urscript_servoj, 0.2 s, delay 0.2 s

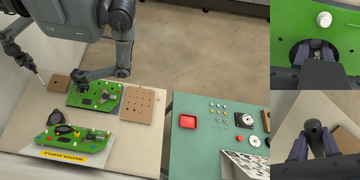R joints -48 8 46 110 -72 -51 -11, 54 -465 137, -1 0 -100, -75 66 1, 33. L joints 7 6 -85 77 -22 -70 -75, 102 -75 20, 0 0 -100, 0 100 0, 27. Torso joints 730. Base. Camera 544 358 1135, -40 -1 -92, -15 99 5
servoj([-0.8445, 0.1438, 0.7948, 1.9253, -1.2573, -0.8898, -0.1981]) # right
rq_move(166) # right
servoj([0.1225, 0.1084, -1.4875, 1.3426, -0.3790, -1.2183, -1.3006]) # left
rq_move(182) # left
set_torso([0.730])
set_base([0.000, 0.000, 0.0000])

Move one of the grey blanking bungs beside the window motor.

servoj([-0.8449, 0.1439, 0.7964, 1.9252, -1.2594, -0.8861, -0.1975]) # right
rq_move(252) # right
servoj([0.1126, 0.1211, -1.4687, 1.3885, -0.3984, -1.2531, -1.2966]) # left
rq_move(255) # left
